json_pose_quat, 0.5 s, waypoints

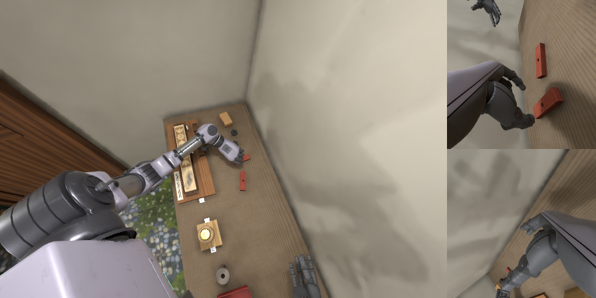R 356 -171 1001, 60 80 -8, 33 -34 -88, 96, tips 15 -12 123, 26 105 124, 5 106 125, -16 106 122, -40 102 103. L 499 277 849, 61 -22 -76, 16 97 -16, 33, tips 15 -13 124, 23 -79 126, 5 -43 74, -11 -40 66, -27 -37 60. Base. Head 50 63. Camera 201 48 1651, 29 35 -89, 77 -64 0
{"right": {"position": [0.356, -0.171, 1.001], "rotation": [0.571, -0.734, 0.059, -0.363], "gripper": 0.096, "thumb": [0.015, -0.012, 0.123], "index": [0.026, 0.105, 0.124], "middle": [0.005, 0.106, 0.125], "ring": [-0.016, 0.106, 0.122], "little": [-0.040, 0.102, 0.103]}, "left": {"position": [0.499, 0.277, 0.849], "rotation": [0.330, 0.051, 0.937, -0.101], "gripper": 0.033, "thumb": [0.015, -0.013, 0.124], "index": [0.023, -0.079, 0.126], "middle": [0.005, -0.043, 0.074], "ring": [-0.011, -0.040, 0.066], "little": [-0.027, -0.037, 0.060]}, "base": [0.000, 0.000, 0.000], "head": [0.872, 1.100]}

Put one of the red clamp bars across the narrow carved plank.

{"left": {"position": [0.510, 0.272, 0.806], "rotation": [0.324, 0.051, 0.939, -0.102], "thumb": [0.015, -0.015, 0.124], "index": [0.023, -0.078, 0.126], "middle": [0.005, -0.043, 0.075], "ring": [-0.011, -0.039, 0.066]}}
